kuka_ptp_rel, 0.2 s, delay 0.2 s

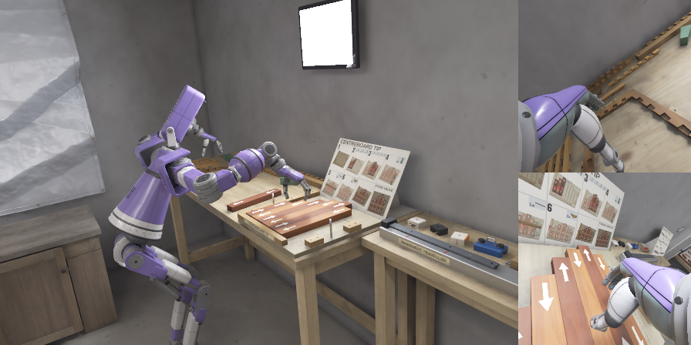R joints 134 98 -86 108 62 -84 55, 428 -550 117, 0 -1 -100, 68 -73 1, 63, tips 15 8 124, 21 86 126, 4 86 125, -12 88 122. L joints 137 90 -81 126 82 -80 37, 438 343 152, 0 0 -100, -100 0 0, 96, tips 15 12 123, 21 -106 124, 4 -106 125, -13 -107 122. Torso joints 351. Base. Camera -442 -1888 703, 45 85 -28, 87 -49 -10

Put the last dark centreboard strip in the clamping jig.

R: PTP_REL {A1 3.02, A2 0.87, A3 -3.72, A4 3.04, A5 8.80, A6 5.02, A7 -15.65}
R: GRIP(55.6)
R: SET_thumb({thumb_x -0.2, thumb_y -2.7, thumb_z 0.1})
R: SET_index({index_x -1.0, index_y 1.1, index_z 0.0})
R: SET_middle({middle_x 0.0, middle_y -1.9, middle_z -1.0})
L: PTP_REL {A1 -0.42, A2 0.15, A3 -0.39, A4 0.15, A5 -0.36, A6 0.52, A7 0.07}
SET_torso({t1 3.2})
